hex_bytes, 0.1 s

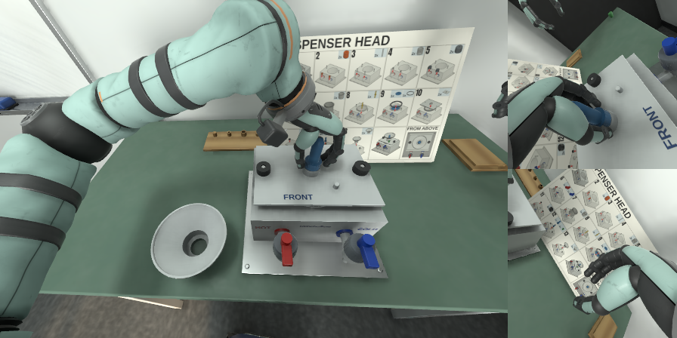R 363 161 216, 0 100 0, -28 0 96, 31, tips 12 18 104, 20 61 105, 5 61 105. L 92 236 221, -1 100 0, -98 -1 -19, 31, tips 14 -17 105, 21 -61 106, 5 -61 105. Base. Camera 384, -4 75 66, 100 6 0

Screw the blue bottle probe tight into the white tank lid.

8008008008008008009D18008008008008008008008008008017F97FF80280655E8FF800800800800800800800800800800800800
